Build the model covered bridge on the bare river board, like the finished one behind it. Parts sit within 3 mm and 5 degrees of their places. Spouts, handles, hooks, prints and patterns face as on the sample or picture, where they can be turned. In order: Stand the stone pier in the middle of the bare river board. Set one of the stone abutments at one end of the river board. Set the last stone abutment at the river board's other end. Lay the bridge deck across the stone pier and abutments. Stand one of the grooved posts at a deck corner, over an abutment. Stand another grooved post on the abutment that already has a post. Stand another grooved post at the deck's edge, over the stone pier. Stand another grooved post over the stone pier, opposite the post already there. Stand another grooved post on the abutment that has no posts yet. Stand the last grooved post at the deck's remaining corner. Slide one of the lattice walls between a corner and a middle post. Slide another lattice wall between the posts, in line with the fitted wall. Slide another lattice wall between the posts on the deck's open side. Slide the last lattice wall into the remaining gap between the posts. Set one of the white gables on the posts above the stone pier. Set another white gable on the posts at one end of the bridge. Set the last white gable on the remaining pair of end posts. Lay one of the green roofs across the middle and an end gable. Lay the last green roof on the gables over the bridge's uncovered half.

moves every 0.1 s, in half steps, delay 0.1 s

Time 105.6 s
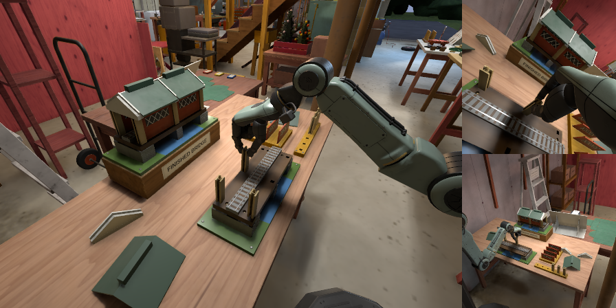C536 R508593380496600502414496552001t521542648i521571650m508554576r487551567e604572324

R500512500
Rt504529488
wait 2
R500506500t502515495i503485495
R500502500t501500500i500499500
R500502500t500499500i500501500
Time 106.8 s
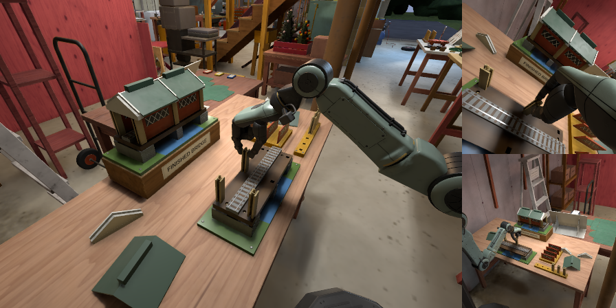C536 R508594380497600502414496552005t520540648i521573651m508554576r487551567e604572323

R506436506t500493500m500498508r500497508
R516424516t499496500i499504500m500496507r500497508
R538446541m500498507r500499507
R561480562499500498500i500499500m499500506
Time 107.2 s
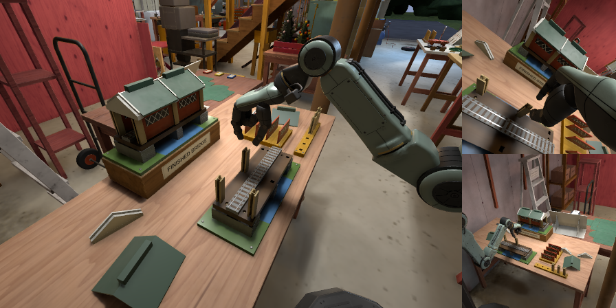C536 R510581381496600502414496552015t520532648i520581650m508552583r487548575e599571327

R571498573
R575504575499500498500r500500501
R574508574r500500501
R571508573501500497500
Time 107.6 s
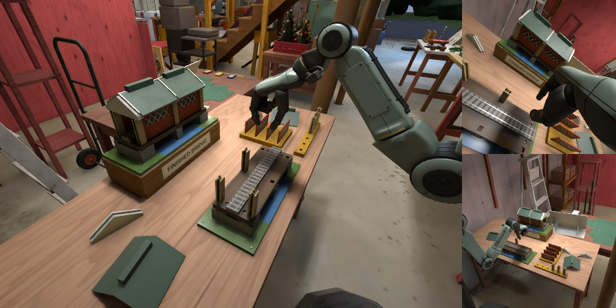C536 R525578396497600501414497551014t519532649i520580650m508552589r487548579e602571332

R571506573
R572506575
R572506575499500498500
R571506573
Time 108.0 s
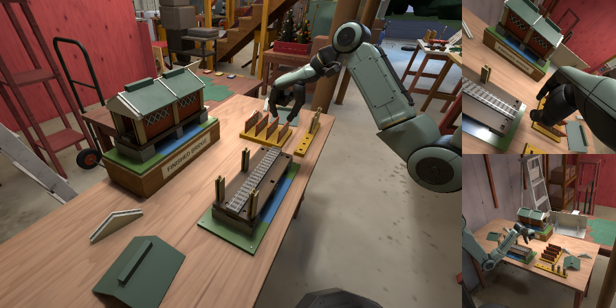C536 R541580413497600501414497551014t519532649i520580650m508552589r487548580e606570338

R571508573
R570508574501502497500
R571506573
R572506575501500497500
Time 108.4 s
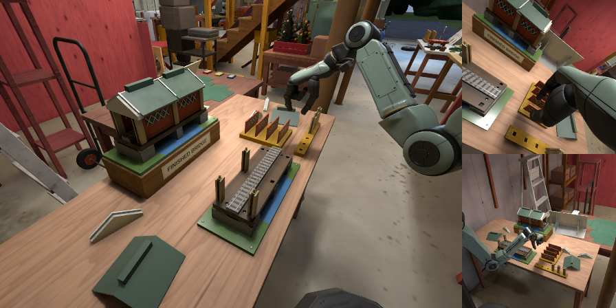C536 R557582429498600500414498551014t519532649i520580650m508552589r487548580e608567347

R572506575
R571506573
R571506573
R568510570
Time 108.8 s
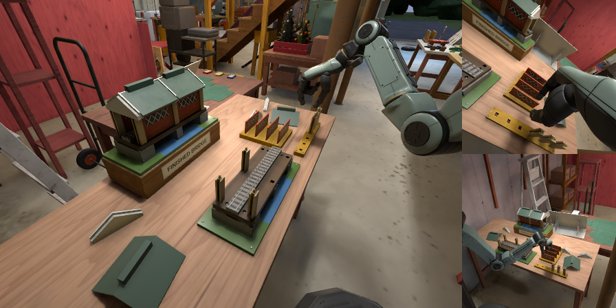C536 R573583446499600500414499551014t519532649i520580650m508552589r487548580e613563358

R556528556
R540544540
R519546519501500497500
R505536504
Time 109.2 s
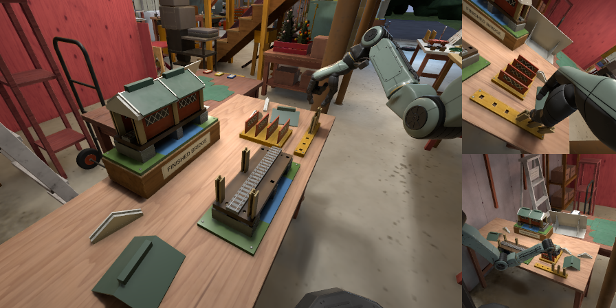C536 R586589459499600500414499551014t519532648i520580650m508552589r487548580e617559366

R499520498
R499506498
hold
hold
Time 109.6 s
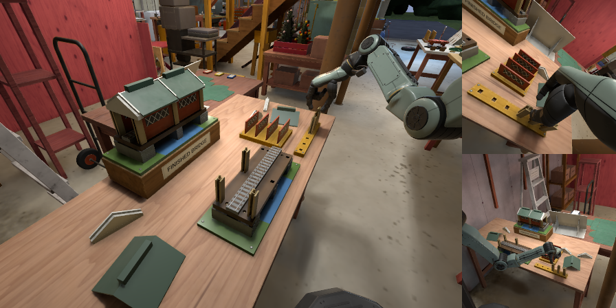C536 R587594460500600500414500551014t519532648i520580650m508552589r487548580e617559366

R500518500500502500500
R499536498t500501500i500499500
R499546498t500504500i500496500
R500544500t500504500
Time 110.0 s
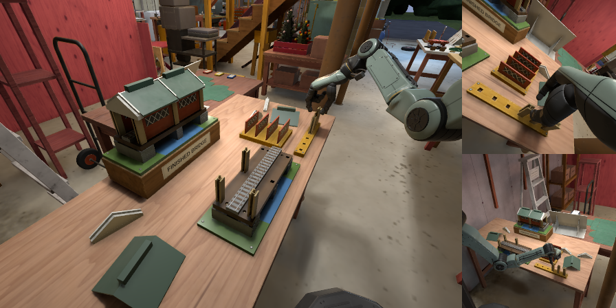C536 R587598459500600500415500552014t519532648i520580650m508552589r487548580e617560365

R500532500t500504500i500496500
R500520500t500504500i501495500
R500510500
Rt500504500i501495500
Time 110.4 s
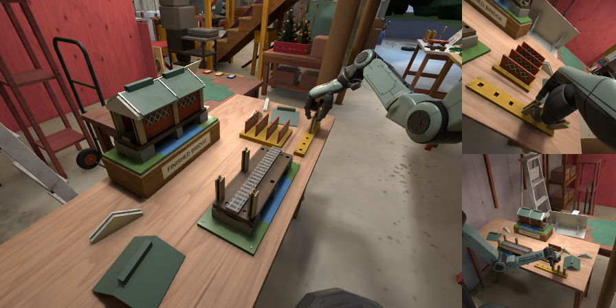C536 R587606460500600500415500552007t520537649i521575650m508552589r487548580e617561363

Rt500504500i500496500
Rt500501500i500498500
Rt501509497i501490497m500500499r500500499
Rt502520493i503480492m501500496r500500496
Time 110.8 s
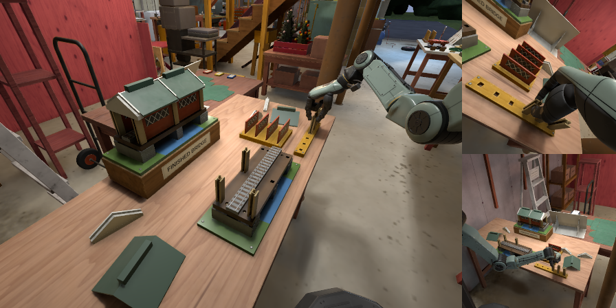C536 R587606460500600500415500552003t520540649i521572651m507552589r487548580e617561363

Rt503529488i505472487
Rm500500496r500500496
R500496500t503529489i505472488m500500496r500500497
R500480500t504528489m500500496r500500497
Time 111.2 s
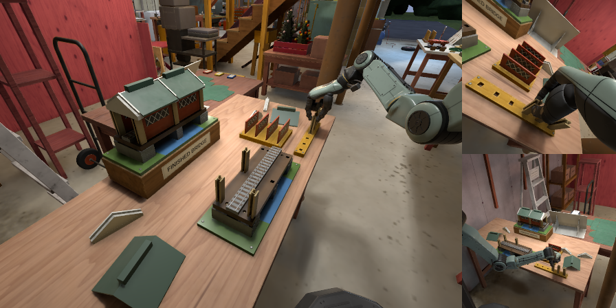C536 R587606460500600500415500552000t519542648i523570650m508552585r487548576e617561363

R498458496m500500496r500500497
R488440482t506528489m500500496r500501497
R475434461
R459452436m500500497r500501497
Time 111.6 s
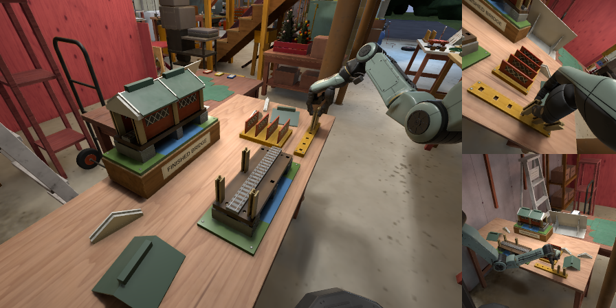C536 R585598458500600500415500552000t518542648i523570650m508553580r487549572e617561363

R446476418
R442488411500502500500m500501498r500501498
R442488411
R442488411m500501499r500502499
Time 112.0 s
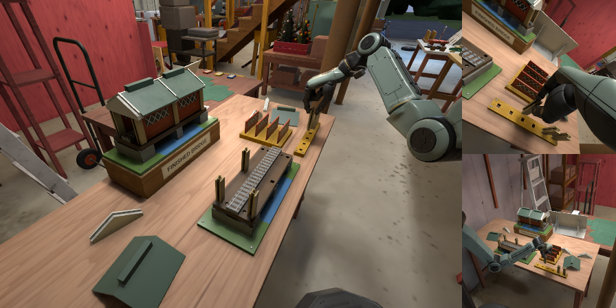C536 R575590441500600501415499553000t518542648i523570650m508553577r487550569e614566351

R442488411
R443488412
R443486412498502501500t507528489r500500499
R442486411
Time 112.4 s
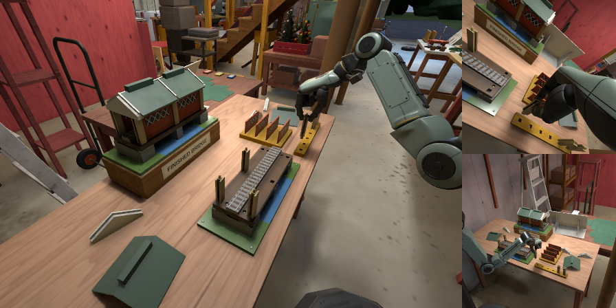C536 R562587421500600501415499553001t518542648i523570650m508554576r487552568e612571336

R442488411
R443488412
R443488412
R443486412498500501500
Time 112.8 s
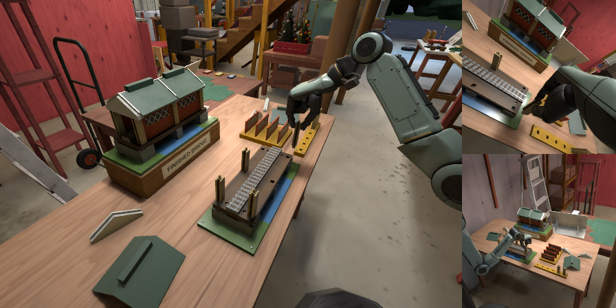C536 R549584401500600501416499554001t519542648i523570650m508554576r487551567e612573325

R443486412
R443486412
R444490414498502501500
R450506425
